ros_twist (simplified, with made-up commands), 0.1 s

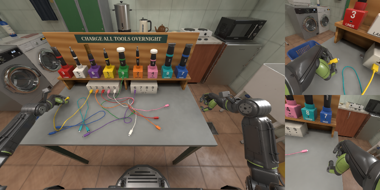R 448 -337 114, 17 42 -89, 96 -28 5, 17, tips 17 25 107, 17 69 107, 6 44 74, -10 40 66, -21 39 60. L 555 541 38, 56 -38 -73, -59 -81 -3, 2, tips 19 -34 107, 19 -59 109, 7 -43 65, -10 -41 58, -21 -41 52. Base. Head 0 46. Camera 102 1 557, 70 0 -72, 0 -100 0

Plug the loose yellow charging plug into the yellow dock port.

right_twist: {linear: {x: 0.000, y: 0.000, z: 0.000}, angular: {x: 0.00, y: 0.00, z: 0.00}}
right_gripper: {position: 0.017}
right_thumb: {thumb_x: 0.000, thumb_y: 0.000, thumb_z: 0.000}
right_index: {index_x: 0.000, index_y: 0.000, index_z: 0.000}
right_middle: {middle_x: 0.000, middle_y: 0.000, middle_z: 0.000}
right_ring: {ring_x: 0.000, ring_y: 0.000, ring_z: 0.000}
right_little: {little_x: 0.000, little_y: 0.000, little_z: 0.000}
left_twist: {linear: {x: -0.016, y: -0.012, z: 0.102}, angular: {x: -0.42, y: -0.58, z: -0.08}}
left_gripper: {position: 0.000}
left_thumb: {thumb_x: 0.000, thumb_y: 0.000, thumb_z: 0.000}
left_index: {index_x: 0.000, index_y: 0.000, index_z: 0.000}
left_middle: {middle_x: 0.000, middle_y: -0.005, middle_z: -0.009}
left_ring: {ring_x: 0.000, ring_y: 0.000, ring_z: 0.000}
left_little: {little_x: -0.002, little_y: -0.005, little_z: -0.010}
cmd_vel: {linear: {x: 0.000, y: 0.000}, angular: {z: 0.00}}
head: {pan: 0.00, tilt: 0.00}
